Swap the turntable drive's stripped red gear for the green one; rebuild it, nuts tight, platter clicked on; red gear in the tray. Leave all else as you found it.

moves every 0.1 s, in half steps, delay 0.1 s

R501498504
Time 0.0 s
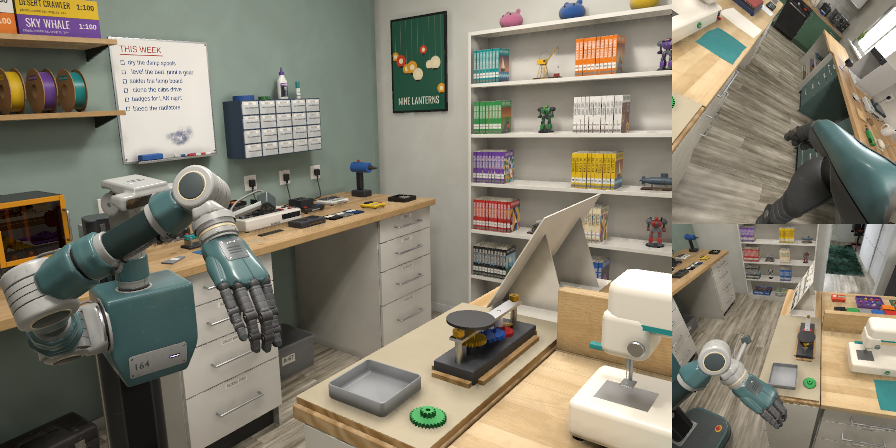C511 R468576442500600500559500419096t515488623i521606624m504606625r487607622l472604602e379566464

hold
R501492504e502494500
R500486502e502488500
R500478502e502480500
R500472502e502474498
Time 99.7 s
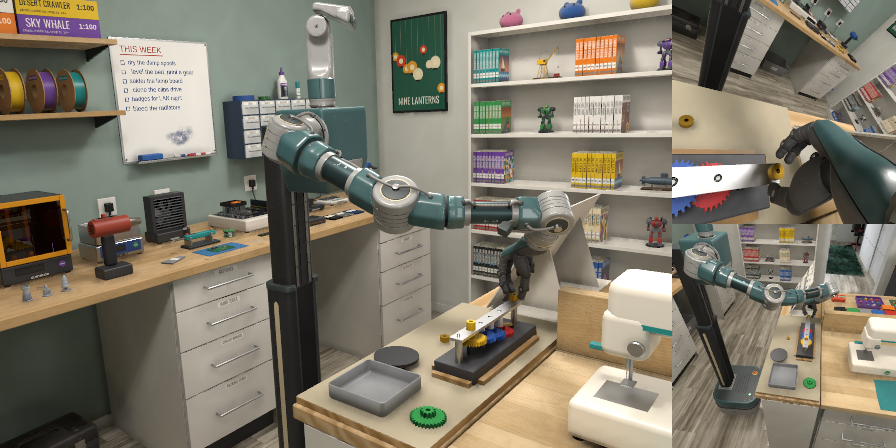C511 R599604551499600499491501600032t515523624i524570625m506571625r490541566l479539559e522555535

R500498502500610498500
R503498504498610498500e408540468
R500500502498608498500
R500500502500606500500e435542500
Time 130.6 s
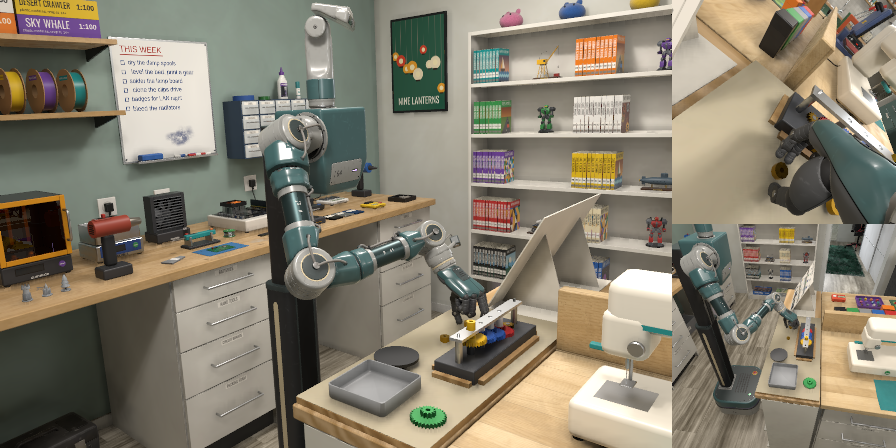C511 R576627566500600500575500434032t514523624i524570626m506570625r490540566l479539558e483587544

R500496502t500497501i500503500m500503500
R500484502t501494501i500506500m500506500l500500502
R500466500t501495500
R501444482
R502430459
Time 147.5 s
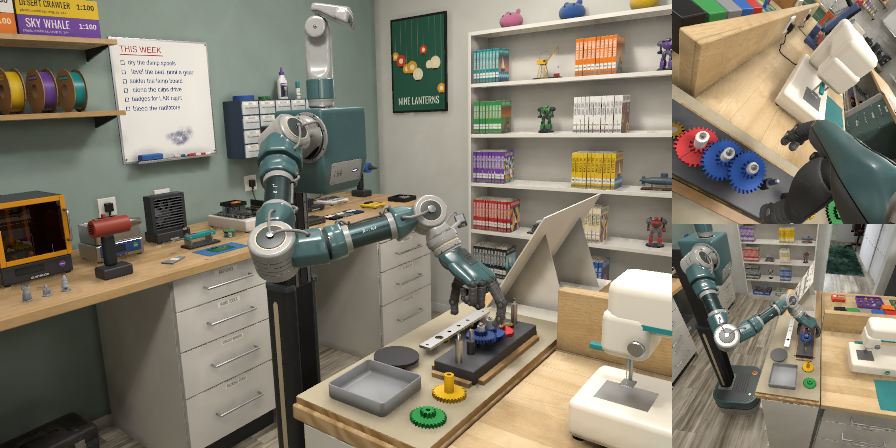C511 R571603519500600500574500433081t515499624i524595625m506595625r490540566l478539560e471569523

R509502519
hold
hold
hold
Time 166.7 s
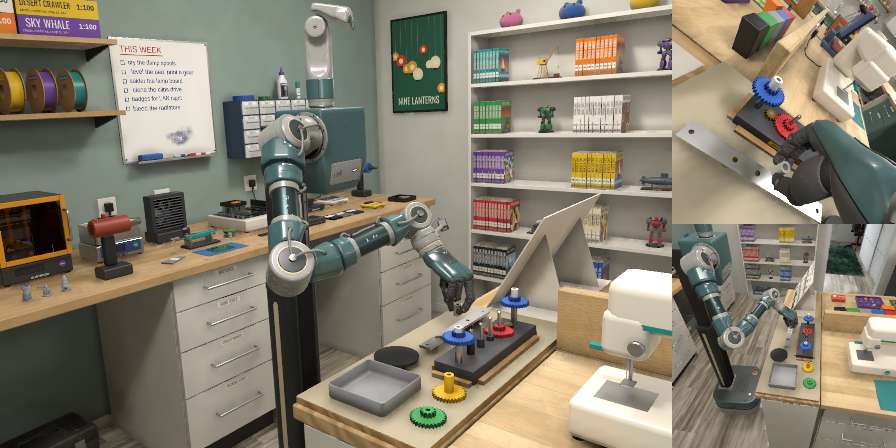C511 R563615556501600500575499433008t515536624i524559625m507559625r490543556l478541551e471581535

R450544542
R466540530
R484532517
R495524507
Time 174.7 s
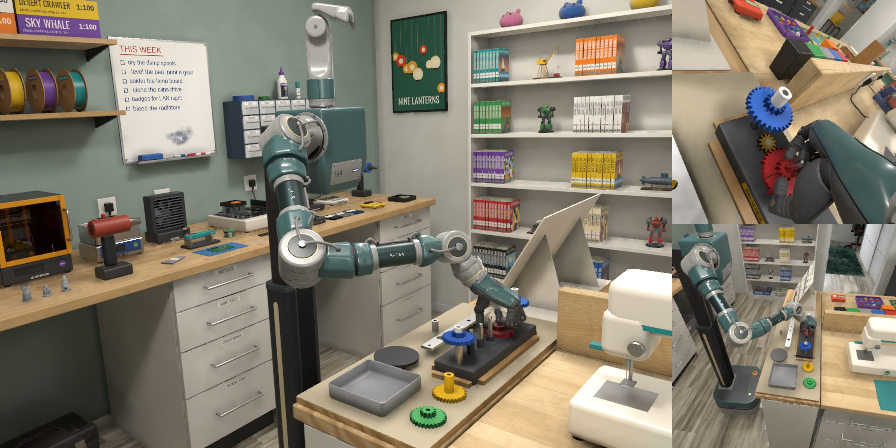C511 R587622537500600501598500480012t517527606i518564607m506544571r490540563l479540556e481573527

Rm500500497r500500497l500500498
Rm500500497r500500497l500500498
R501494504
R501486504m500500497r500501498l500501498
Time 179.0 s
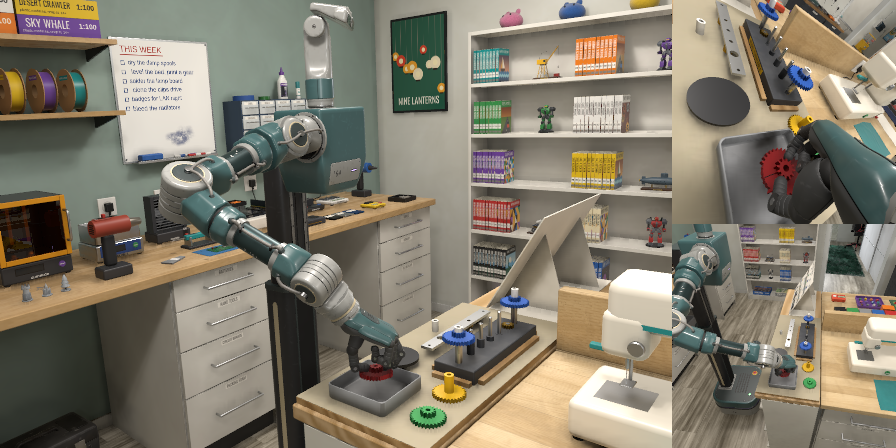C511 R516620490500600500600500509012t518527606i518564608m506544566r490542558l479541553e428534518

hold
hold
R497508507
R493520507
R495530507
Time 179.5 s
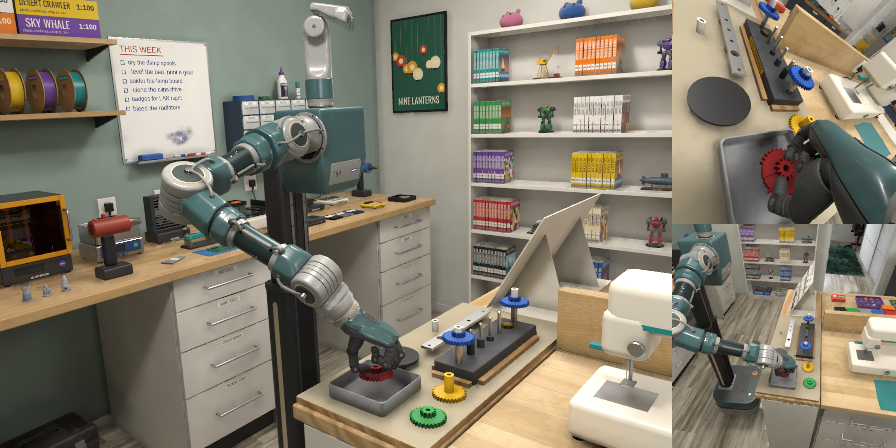C511 R516622490500600500600500509012t518527606i518564608m506544566r490542558l479541553e428535518

R499532504
R501528504e510514498
R498518502t499500500i500497499r500500501l500500501e508510499
R500508502t499500500i500499500r500500501l500500501
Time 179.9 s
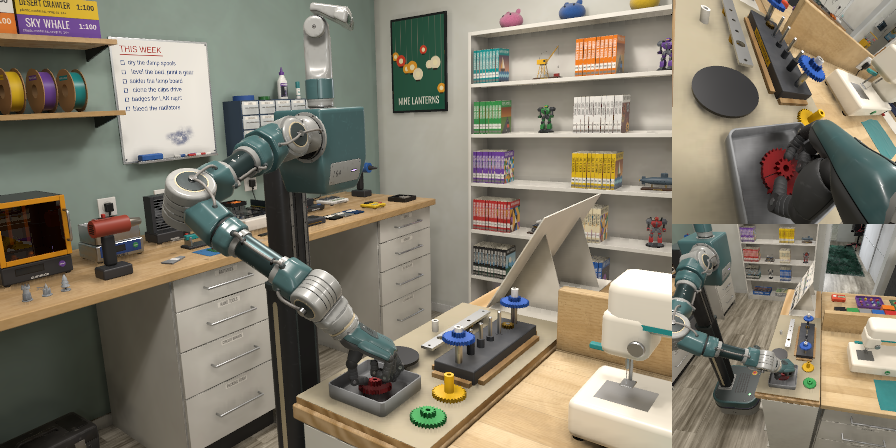C511 R515628490500600500600500509012t517527607i518564608m506544566r490542559l479541553e429538518

Rt500499500i500501500r500500499l500500499
Rr500500499l500500499
Rt500498500i500502500
Rt500497500i500503500
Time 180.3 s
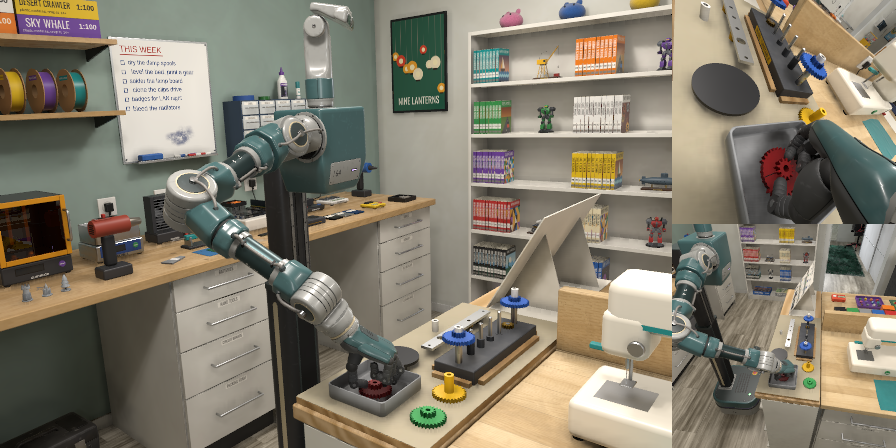C511 R516629491500600500600500509015t517525607i518565608m506544566r490542558l478541553e429539518

Rt499494500i499507500m500500501r500500501l501500501
R498498502i499508500m500500504r500500503l500500503
Rt499497500m500500506r500500504
Rm500500506r500500504l500500503
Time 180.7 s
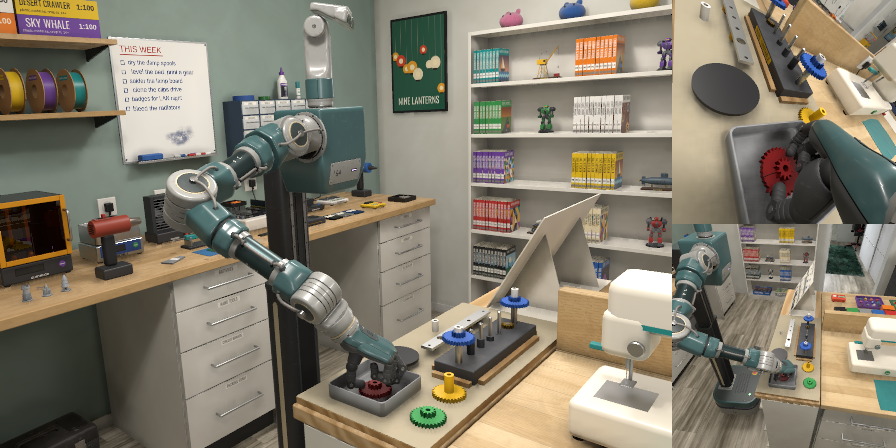C511 R515629490500600500600500509024t516520607i517573608m506544570r490541561l478540555e429539518

hold
Rr500500502l500500502
Rm500500501r500500502
hold
Rl501500501
R501496504r500499501
R501482504l501499501
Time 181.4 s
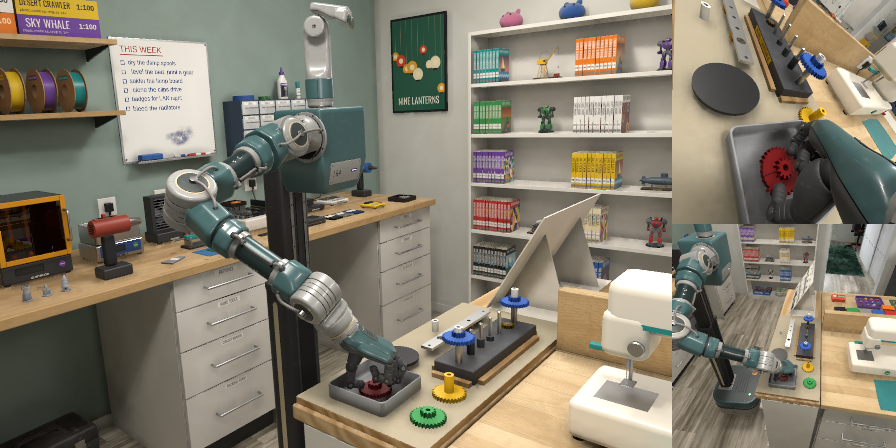C511 R515629491500600500600500509025t516520607i517574608m506544574r490541565l478540558e429539518

R506468497r500499501
R523464478500504500500
R542468455500508500500l500499501
R557480436500510500500
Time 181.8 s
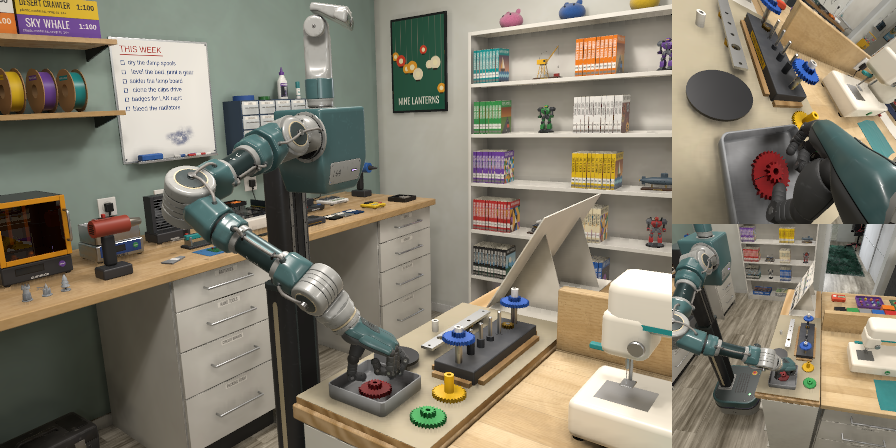C511 R518623487500600500600500507025t516520607i517574608m506544574r490540566l479539559e431539517

R566492429498510500500
R564502431498510500500
R557508438498510500500
R540512457
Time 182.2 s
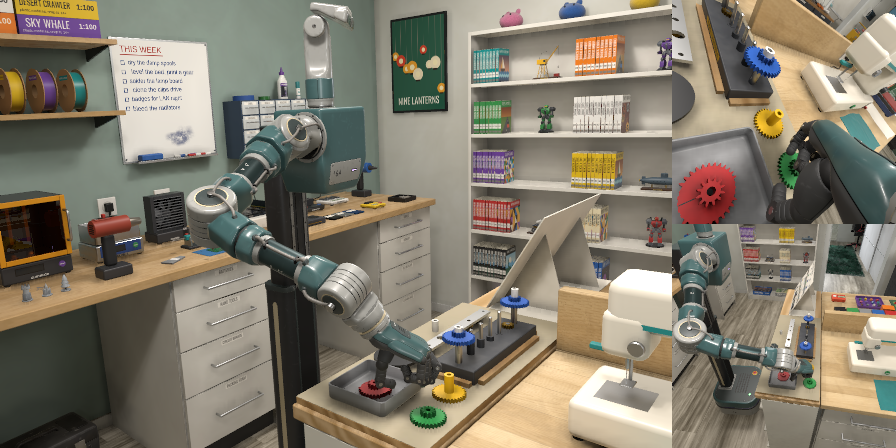C511 R532622472500600500600500499025t516520607i517574608m506544574r490540566l479539560e447550515

R525514476
R511508490
R502502500
hold
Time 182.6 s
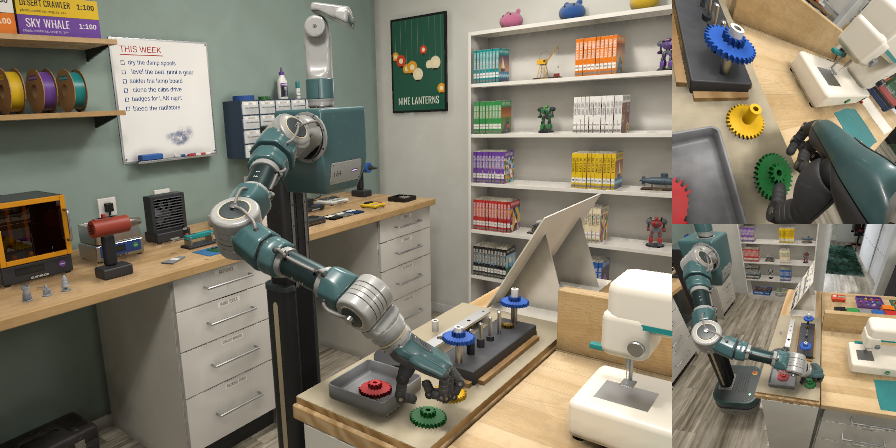C511 R537624466500600500600500498025t516520607i517574608m506544574r490540566l478539560e452553515

hold
R498510502500496500500
R498520502500490500500
R498524502
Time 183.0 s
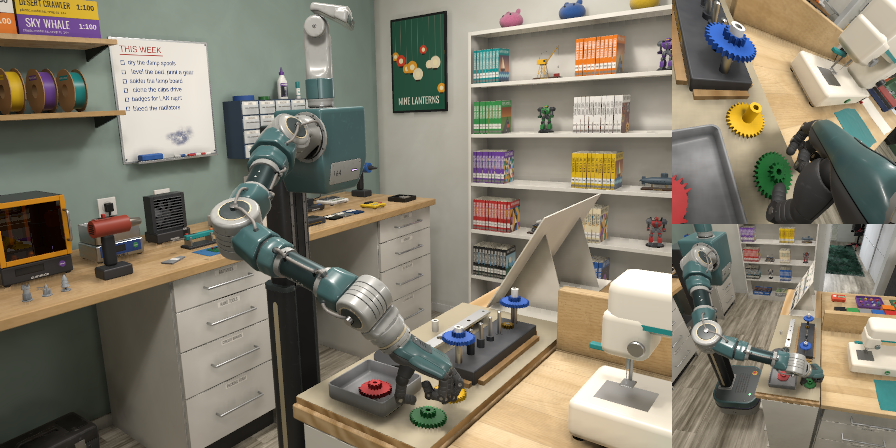C511 R536626466500600500600500500025t516520607i517574608m506544574r490540566l478539560e454554515

R498520502500496498500
R499512504
R499502504500500500500
hold
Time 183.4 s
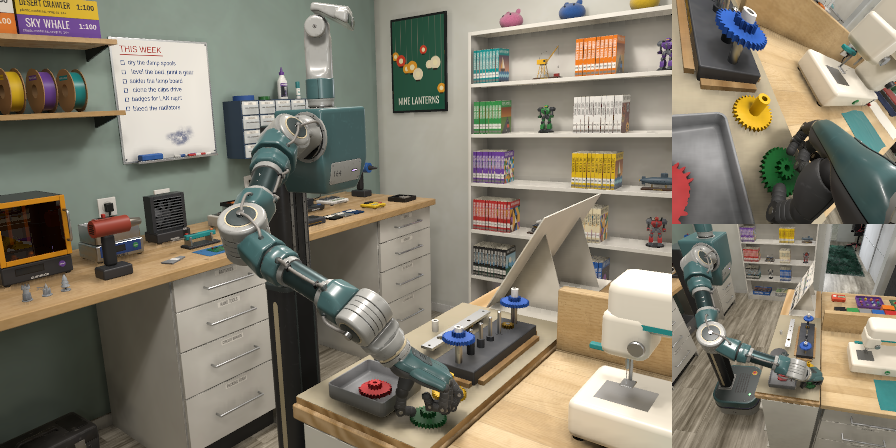C511 R536630466501600500600499503025t516520607i517574608m506544574r490540566l478539560e455556516

Rt500502500i500497500
R500500502t501508500i501491500
Rt501511500i501488500
Rt501511500i501493500
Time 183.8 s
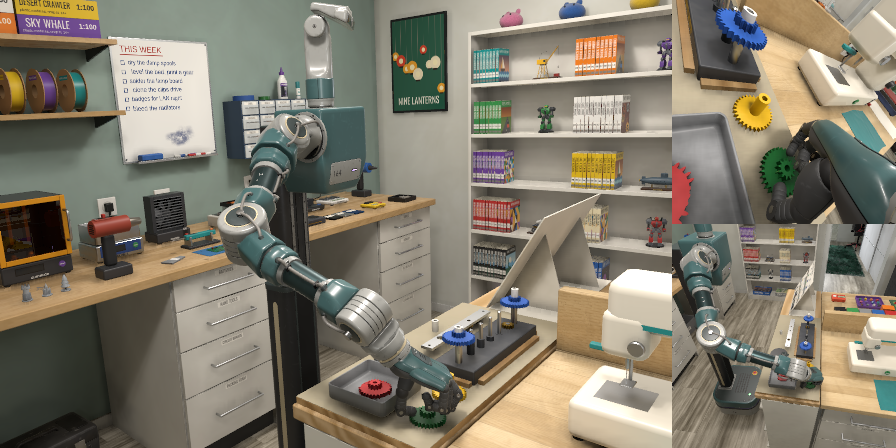C511 R536630466500600500600500503017t517524607i517568608m506544574r490540566l478539560e456556516

Rt501504500i501495500
R499500504t500496499i500498499
Rt500497498i501495498m500500498r500500498l500501498
Rt500502497i501494497m500500497r500500497l501500497
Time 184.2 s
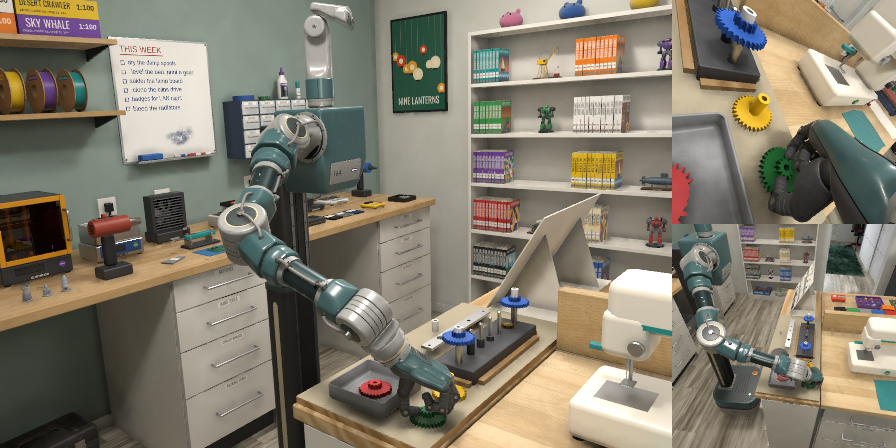C511 R536630466500600500600500503014t517526607i518564608m506544574r490540566l478539560e456556516

Ri501496498m500500497l501501497
Rt500506498i500494498m500500497r500500497l501501497
Ri501493498m500500497r500500497
Rm500500497l500500498
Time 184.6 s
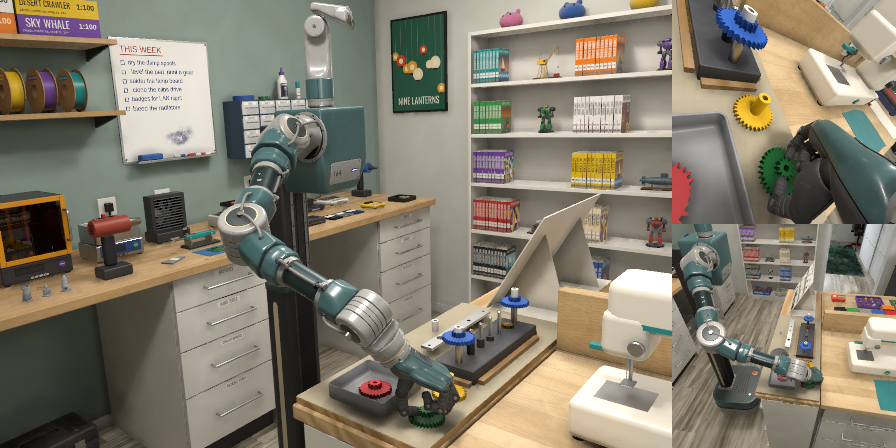C511 R536630466500600500600500503012t517527606i518564608m506544570r490540562l479540556e455556516

Rm500500497r500500497l500500498
R500496502
R501482506m500500497r500501497l500501498e497488492
R504464512
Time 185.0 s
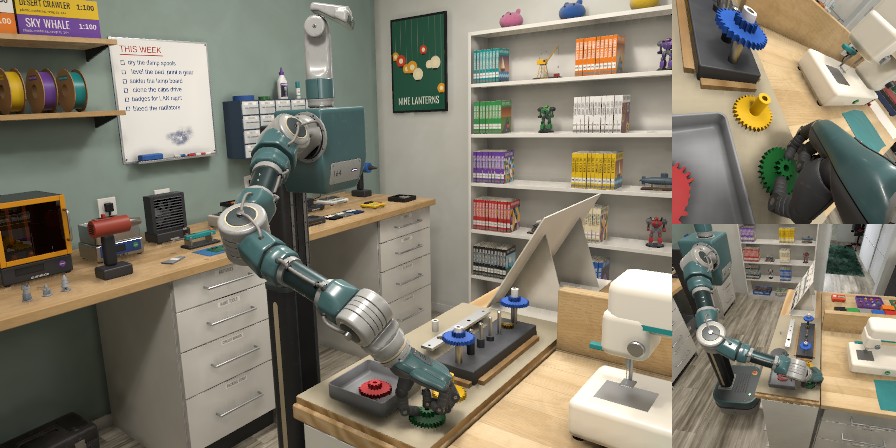C511 R536630466500600500600500503012t517527607i518564608m506544567r490540559l479540554e455555516

R518444527m500500497l500501498
R532432548m500501498r500501498
R542428564500502500500
R548428572
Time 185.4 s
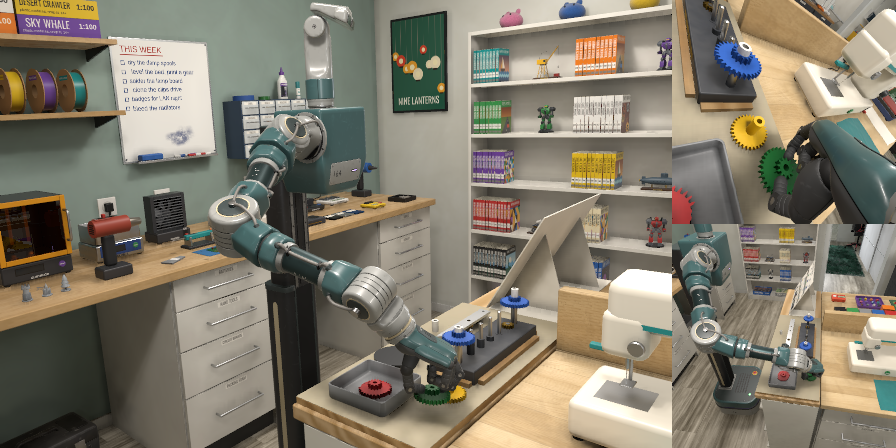C511 R541618473500600500600500503012t517527607i518565608m506544563r490541557l478541551e450549514

R552430573500502500500t500503498i501491496r499502499l500501499
R552436575
R555446580500504500500
R558460586
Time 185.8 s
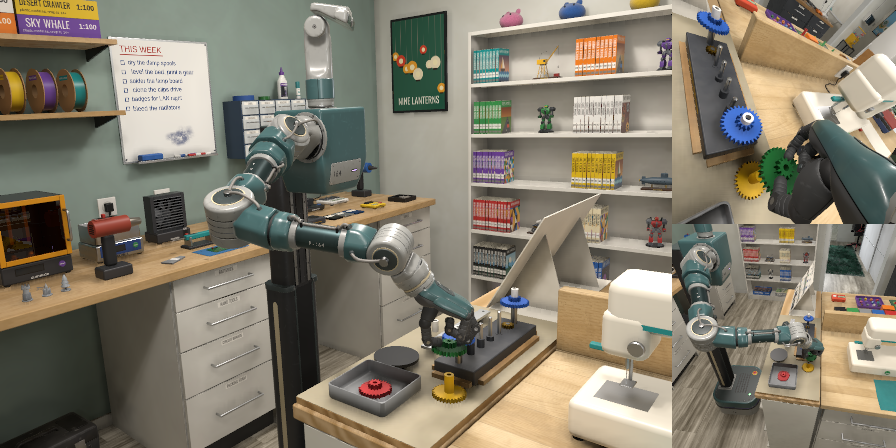C511 R552604488500600499600500501012t518527607i517564608m506545563r490543556l478542551e451546512

R561478590e538510496
R563492591502502500500
R563500593
R563506593500502500500
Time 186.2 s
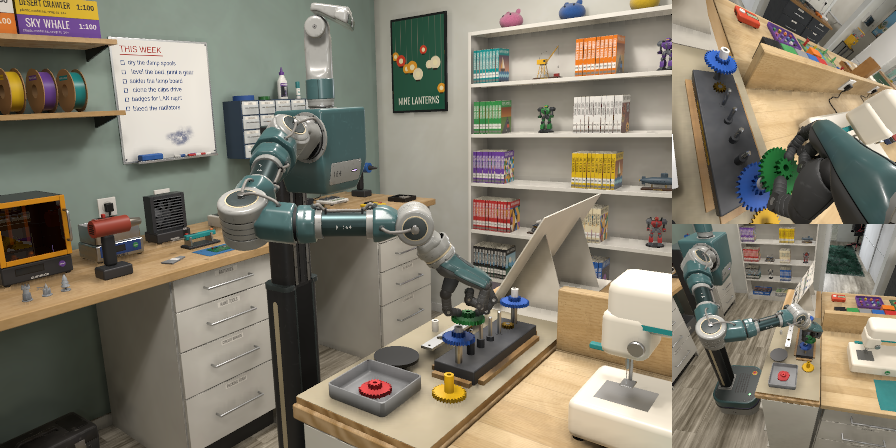C511 R565600507500600500600500499012t518527607i517564608m506545563r490543555l478542550e461550512

R563512593
R563516591500502500500
R558518588500502500500
R553518579
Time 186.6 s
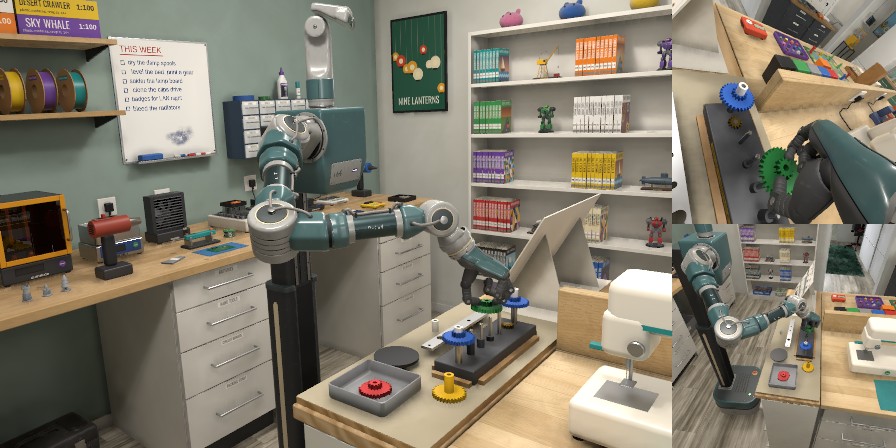C511 R579603526500600500600500498012t518527607i517564608m506545563r490543555l478542550e475558516

R540518559
R524516537
R509510517
hold
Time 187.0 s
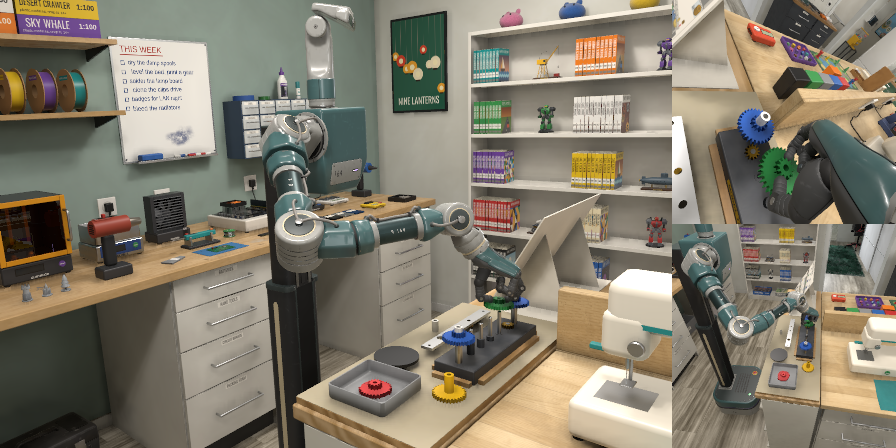C511 R587607537500600500600500498012t518527607i517564608m506545563r490543556l478542550e482562519

hold
hold
R500506502500494500500
R500512502500488500500
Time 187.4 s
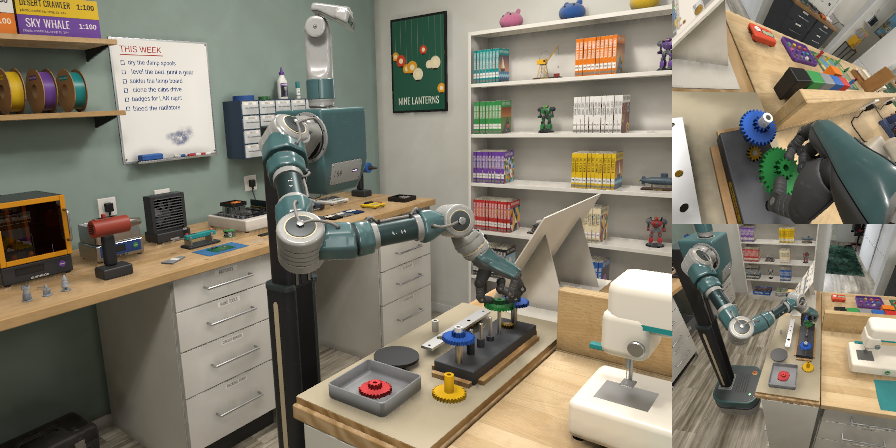C511 R587607537500600500600500498012t518527607i517564608m506545563r490543556l478542550e482562519

R498514500500490500500
R498516500
R498522502
R499528504t498503498
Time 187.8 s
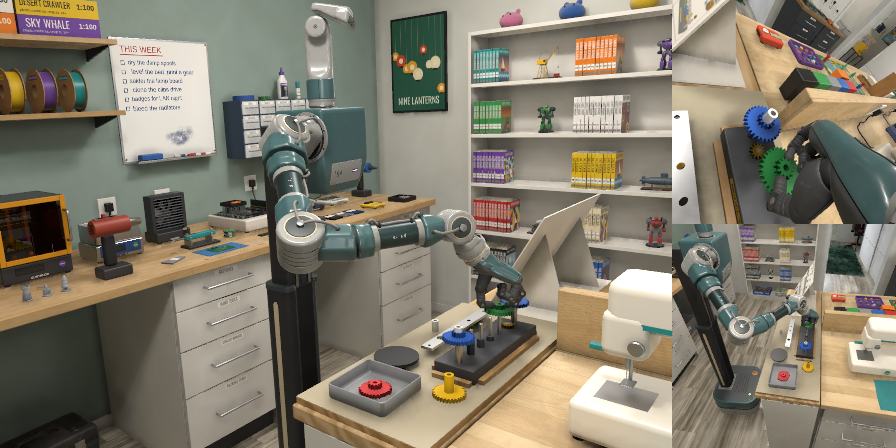C511 R587611536500600500600500504012t518527607i517564608m506545563r490543555l478542550e481563520

R499532504
R499534504
R498530502
R498526502
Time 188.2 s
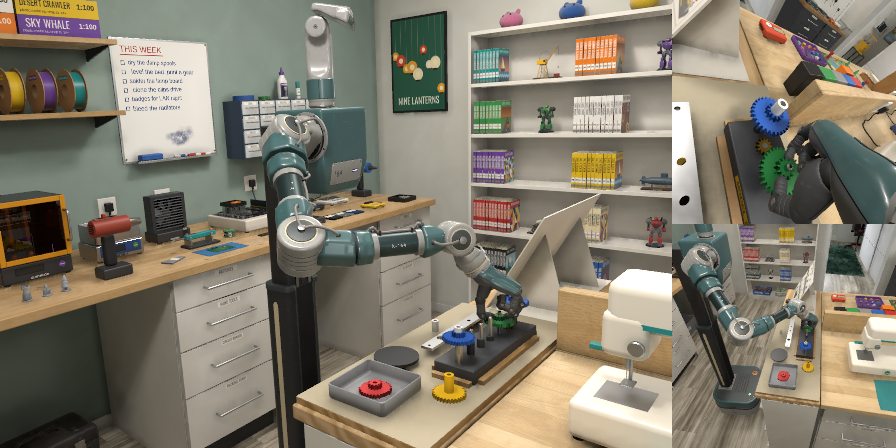C511 R587618537500600501600500504012t517527607i517564608m506545563r490543556l478542550e481566521

R498520502
R498516502e500500500
R499510504
hold
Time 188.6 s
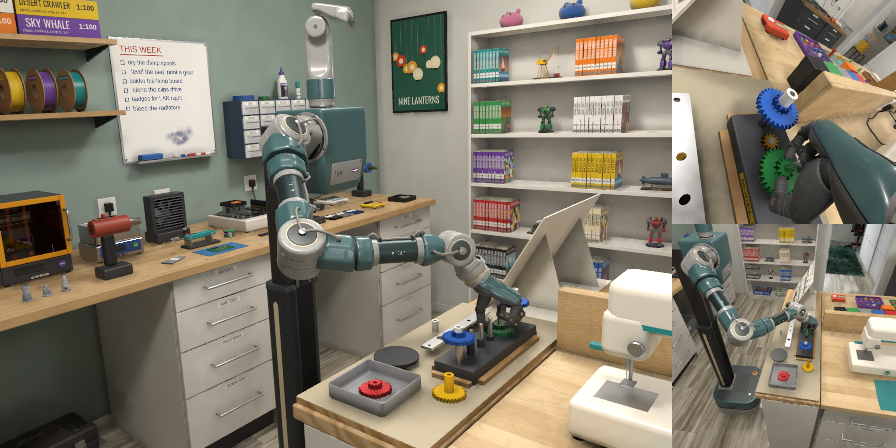C511 R587622536500600501600500503012t517527607i517564608m506545563r490543556l478542550e481566522

hold
R498500502498498500500i501493497
Rt500501499i501498499
Rt500499500i500501500
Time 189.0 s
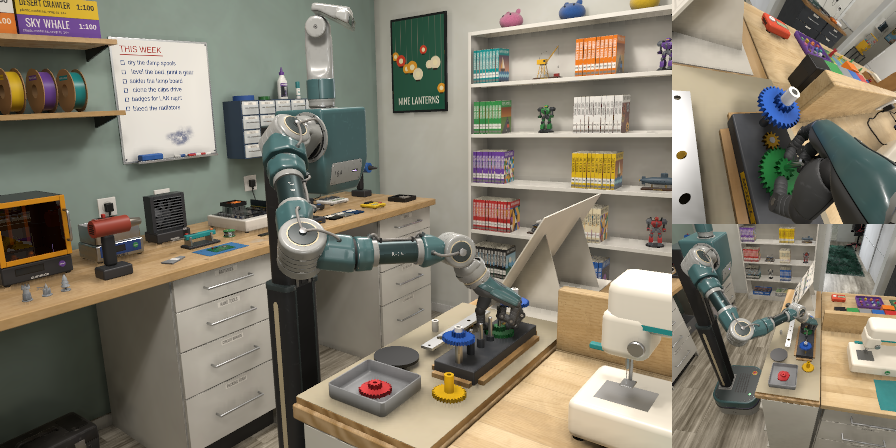C511 R587622536500600500600500504013t517527607i517565608m506545563r490543555l478542550e481566522

Rt500498500
Rt499497500i499502500
Rt499497500i499503500
Rt499495500i499507500m500500502r500499501l500499501
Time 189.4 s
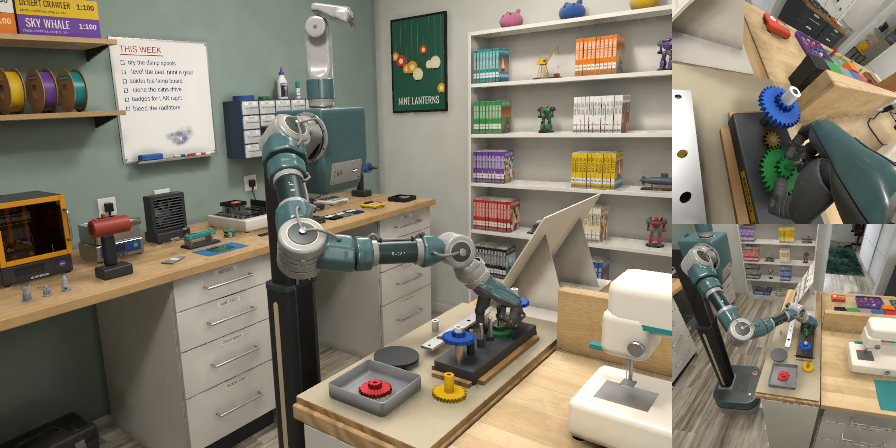C511 R586622536500600500600500504016t516525607i517567608m506545563r490543556l478542550e481566522

Rt500494500i499510500m500500505r500499502l501497503
R501498504t500496500i499509500m500500506r500498506l500499504
Ri499506500m500500507r500499504l501498504
R501496504m500499505r500497504l501499505
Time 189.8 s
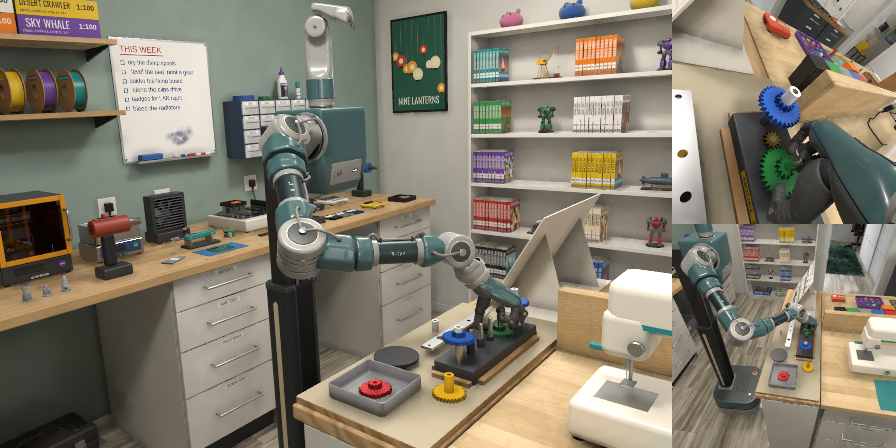C511 R586622537500600500600500504026t516519607i516576608m506545569r490541560l478540554e481566522

R500484502t500501500i500498500m500499505r500499506l501499505
R499466504t500503499i500497499r500500505
R493440509t501505499i501495499m500500499r500501501l500501500
R484422517t501507498i501494498m500500497r500500497l501500497
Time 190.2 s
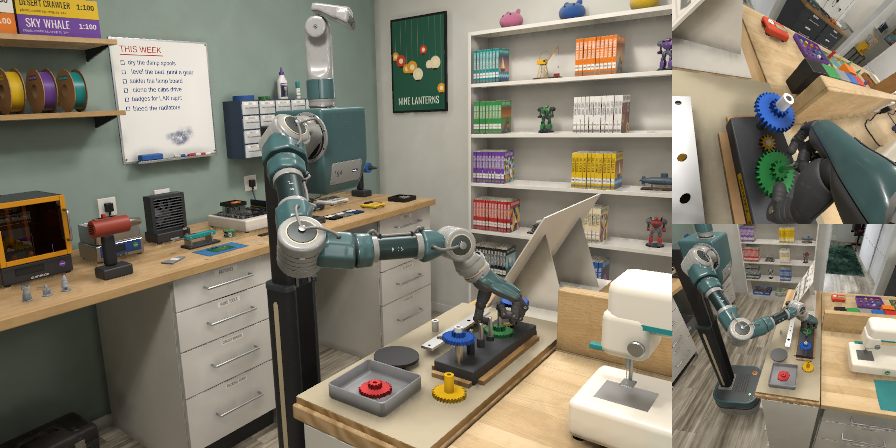C511 R586615537500600500600500504022t516522606i516574607m506544574r490540565l479539559e481564520

R473418524r500500497l501500497
R466424530t500496501i500502501m500500502r500500502l500500502
R470444529r500500502l500500502
R481464521r500500502
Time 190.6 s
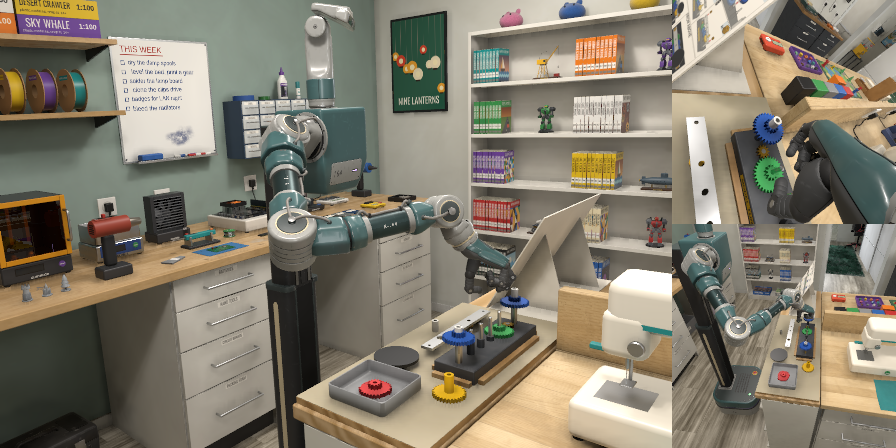C511 R580600542500600500600500504021t517522606i517573607m506544573r490540565l479539559e477560517

R492482511r500500501l500500501
R497494505
hold
hold
hold
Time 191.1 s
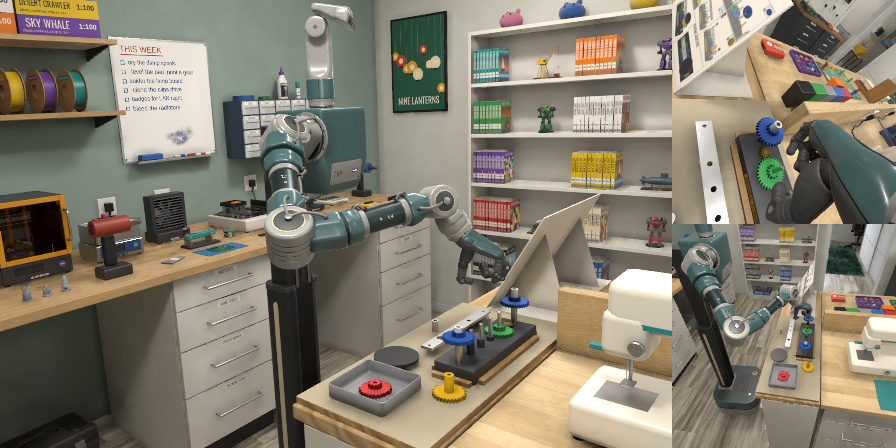C511 R579598543500600500600500504024t517520607i517574608m506544574r490540566l478539560e476559516

hold
Rt500499501i500501502m500500501
Rt501495508i500507510m500501510
Rt501485516i501521517m499513534
Rt497475515i504530512m499543547
Rt497474508i506523505m500557538
Rt500482501i506509501m501549517
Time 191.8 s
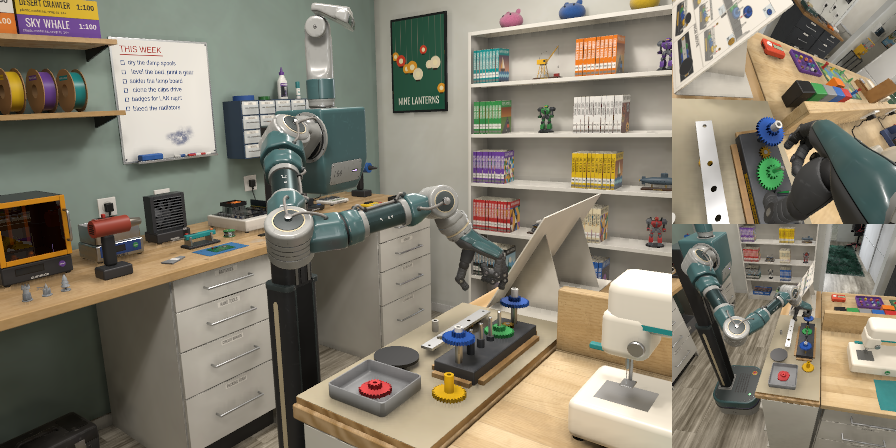C511 R579598543500600500600500504070t516500624i519601624m505568618r490540566l478539560e477559517

Rt500492499m501521502
Ri502499500m501509499
hold
R495504507t499506501i500495500m500496500
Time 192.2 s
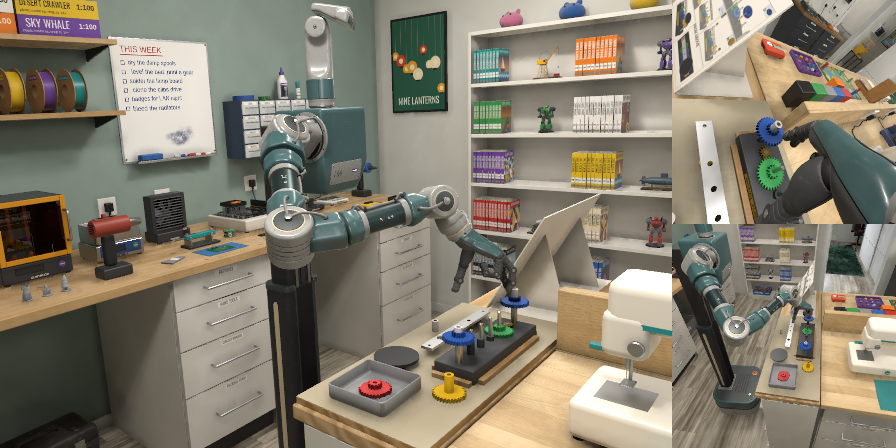C511 R579598543500600500600500504096t515488623i524603625m506604625r490540566l478539560e477559517

R486510514t500511501i500491500m500488500
R472524527500510500500t500512501i500492499m500488500
R456538541500526500500t500513500m500488500
R443548551500546500500t500512500i500494499m500488500
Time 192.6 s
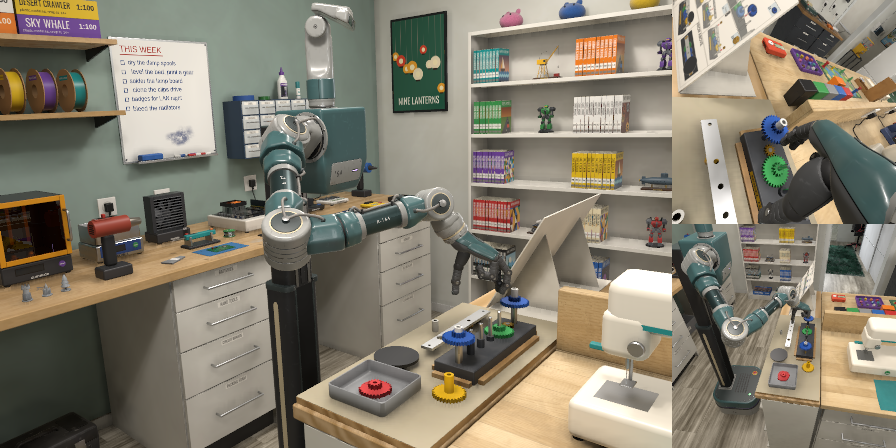C511 R575601547500600500600500499078t515500624i523592626m506593625r490540566l478539560e472563518

R438552556498568500500t500512500i500489500m500488500
R438550556498580500500t500512500i500487500m500488500
R444546555498578500500t500511500i500488500m500488500e494570566
R453540546498560500500t500510500i500488500m500495500
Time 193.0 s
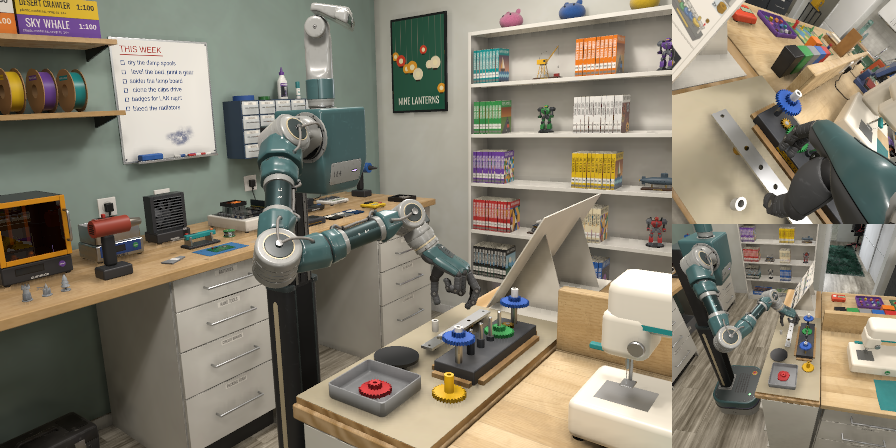C511 R562612558500600500587500451050t515514624i523580625m506578625r490540566l478539560e468577531

R466528532498532500500t500503500i500495500m500495500
R480518517500512502500t500502500i500496500m500497500
R491508507500504502500t500499500i500499500m500499500
R499502504t500505499i500496499m500498499r500500499l501500499
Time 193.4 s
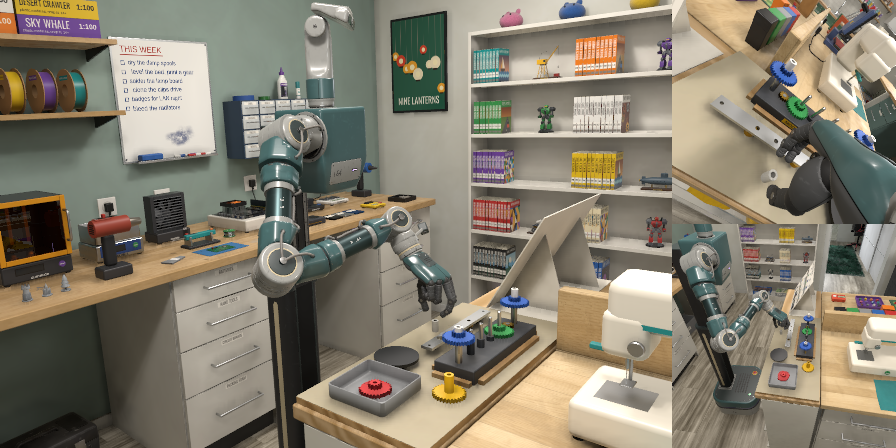C511 R555617563500600500575500433037t515520624i523572625m506572625r490540566l478539560e466582536

Rt500502500i500499500m500499500r500500501l501500500
Rt500502500i500499500m500498500r500500501
R500504502i500501500m500500501r500500501
R500514502
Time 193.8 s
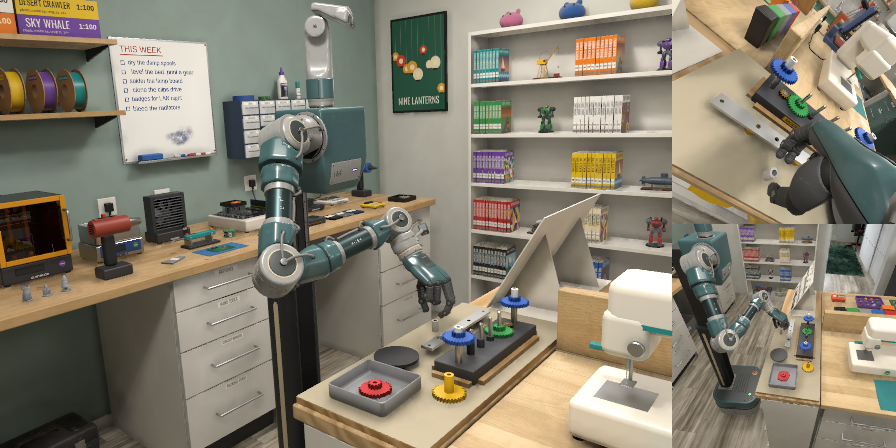C511 R556618563500600500574500433033t515523624i523570625m506570625r490540566l479539559e467582536

R498524502
R498530502
R498528502m500500499
R500522502
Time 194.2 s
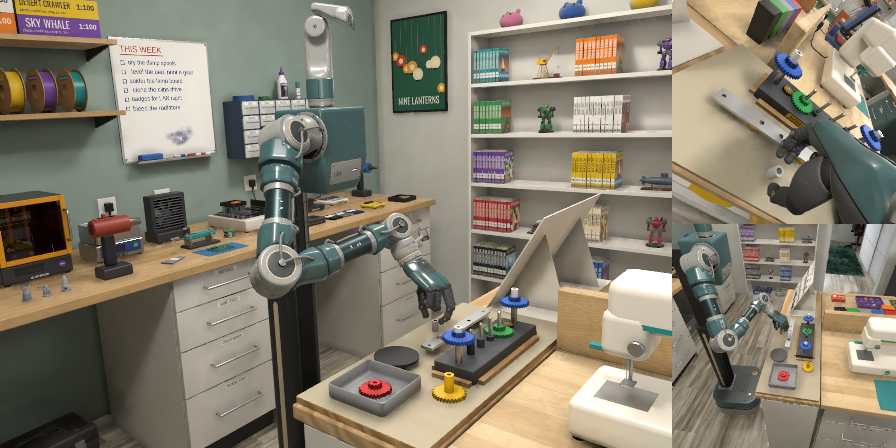C511 R555623563500600500575500433033t515523624i523571625m506571626r490540566l479539560e465583537

R500514502
hold
R498502502
Rt500503500i500499500m500498500
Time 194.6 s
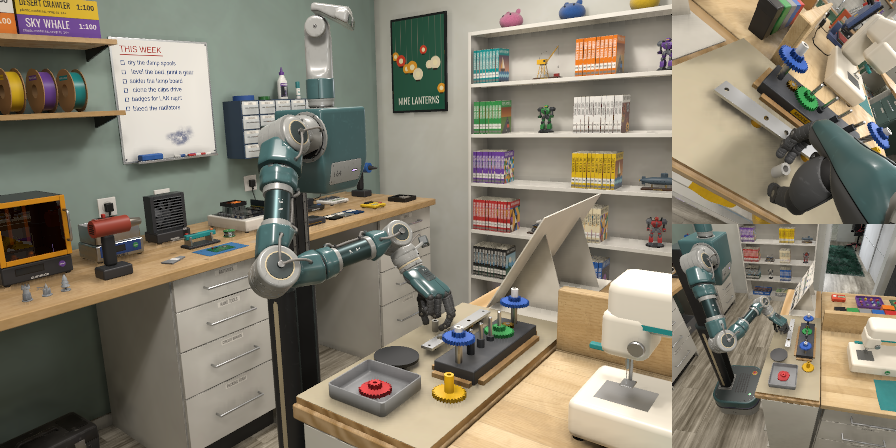C511 R556625563500600500575500433033t515523624i523571625m506571625r490540566l479539560e465583538

Rt500508500i500493500m500492500
Rt500512500i500490500m500489500
R501500504t500511500i500489500m500489500
Rt500502499i500501500m500499500
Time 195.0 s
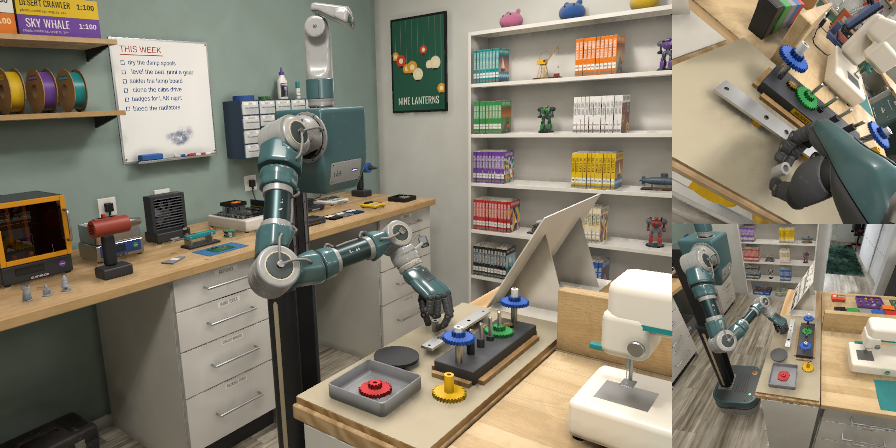C511 R555626563500600500575500433013t515533624i524561625m506560625r490540566l479539560e465583538

Rt500506498i500498499m500497499r500500498l500500499
Rt500507497i500498499r500500497l500500497
Rt500504499i500497500m500498499
Rt500501500m500498499r500500497l500500497
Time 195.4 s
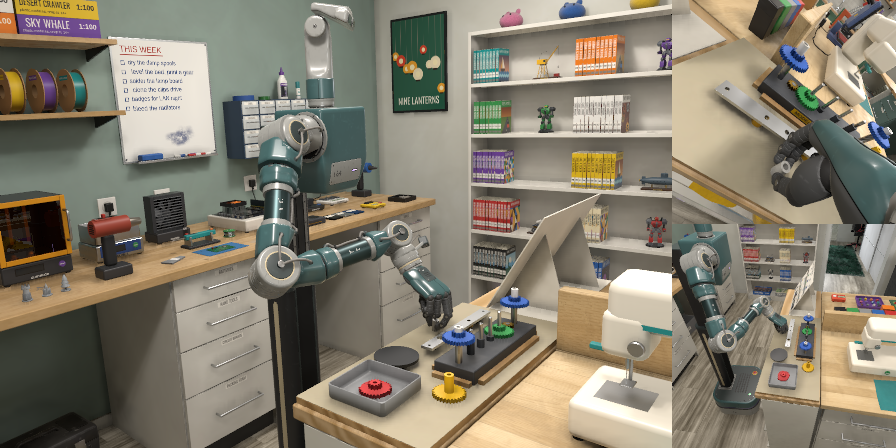C511 R556626563500600500575500433009t516536623i524560625m506560625r490540564l479539557e465583538

Rt500502500r500500497
Rt500504499m500497499r500500497l500501498
Rt500505498i499499499r500500497l501501498
Ri499498499m500496499l501501498
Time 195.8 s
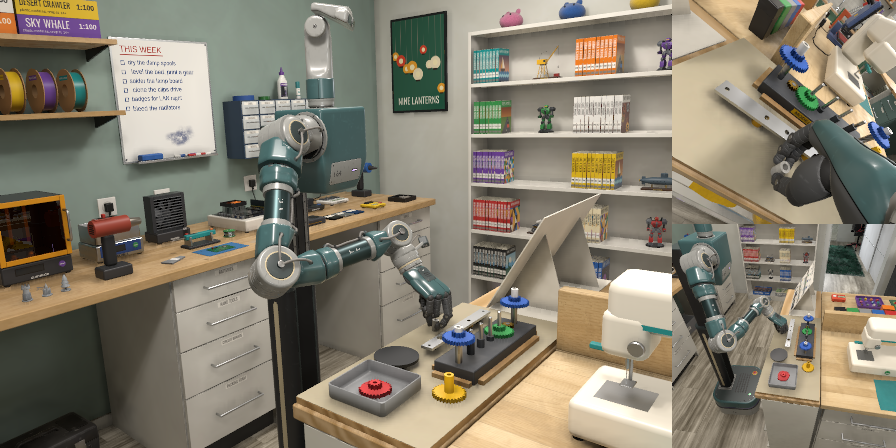C511 R556626563500600500575500433009t516536623i524560625m506560625r490540560l479540555e465583538

R498500500t500505499r500501498l500501498
Rr500501498l500501498
Rm500497499
Rr500501499
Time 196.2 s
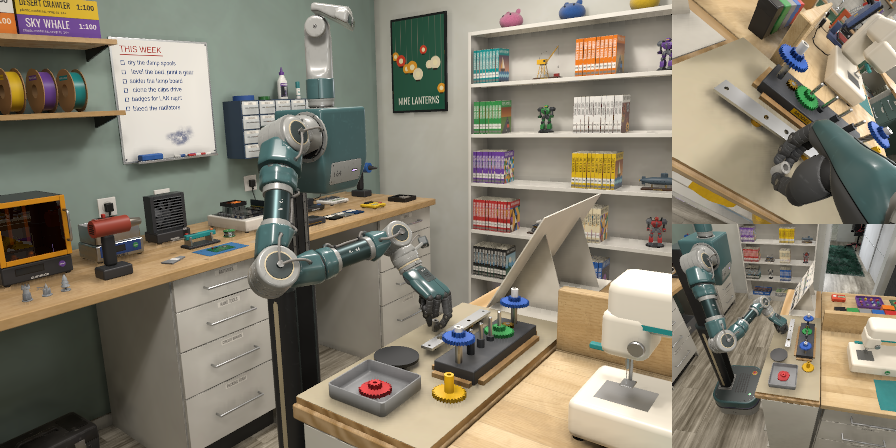C511 R555626563500600500575500433009t516536624i523560625m506559625r490541558l479541552e464583538

hold
hold
R500484502r499501499l500500499
R506468497
R526454482e527486480
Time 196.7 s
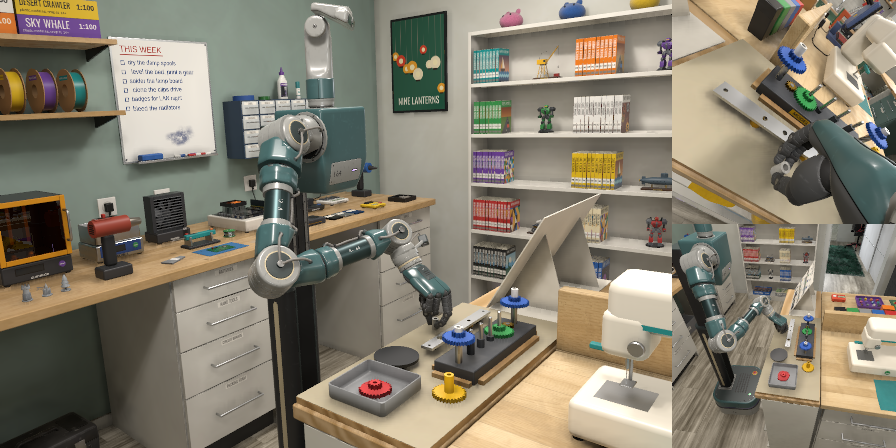C511 R556623563500600500574500433008t516536624i523560625m506559625r490542557l478541551e465582537

R545446465
R561444452
R569448447
R570448444
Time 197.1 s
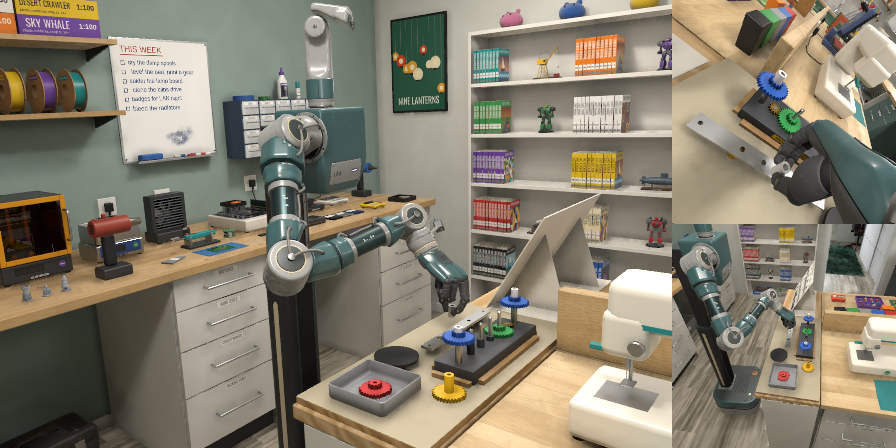C511 R568611553500600500575500433008t516536624i523560625m506559625r490542557l478541551e476579532

R568450443e553470478
R566454445
R561464450
R545484465
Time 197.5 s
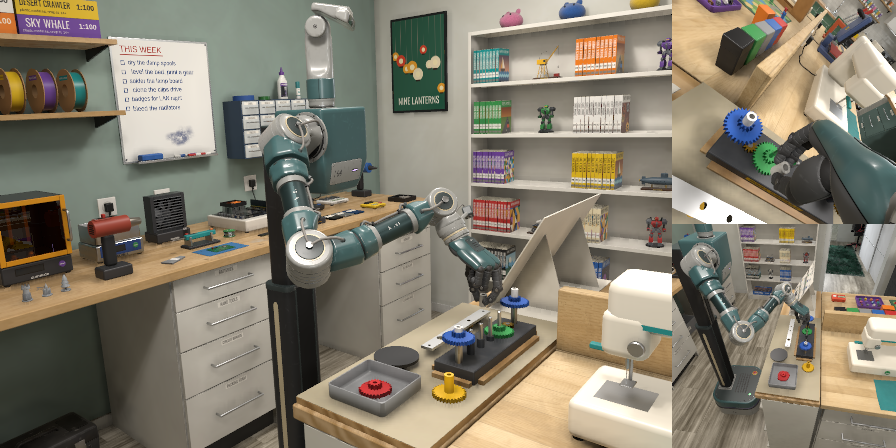C511 R582602541500600500575501433008t516536624i523560625m506559625r490542557l478541551e487573529

R527502480
R511506492
hold
hold
